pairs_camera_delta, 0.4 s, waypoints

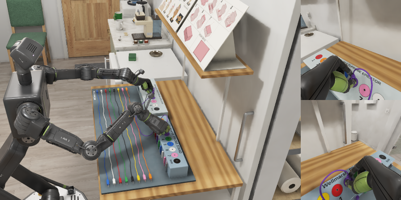R 83 157 1677, 36 46 81, 76 37 -54, 0, tips 16 36 124, 16 56 125, 6 45 62, -10 43 56, -22 42 51. L 10 -40 1984, 50 83 23, -45 48 -76, 0, tips 16 -37 124, 16 -58 126, 6 -45 63, -10 -43 56, -22 -42 51. Base. Camera 1148, 2 -84 -54

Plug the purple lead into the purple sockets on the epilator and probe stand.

R: position x=+0 y=+15 z=+8 rotation rx=+0.0 ry=-0.1 rz=+0.1 grip=-1 thumb thumb_x=+3 thumb_y=+26 thumb_z=-11 index index_x=+5 index_y=-26 index_z=-13 middle middle_x=+0 middle_y=+0 middle_z=+0 ring ring_x=+0 ring_y=+0 ring_z=+0 little little_x=+1 little_y=-1 little_z=+0 | L: position x=-2 y=+15 z=+9 rotation rx=+0.0 ry=-0.2 rz=+0.4 thumb thumb_x=+2 thumb_y=-27 thumb_z=-12 index index_x=+6 index_y=+30 index_z=-15 middle middle_x=+0 middle_y=+0 middle_z=+0 ring ring_x=+0 ring_y=+0 ring_z=+0 little little_x=+1 little_y=+0 little_z=+0 | base forward=+0 left=+0 turn_left=+0.0
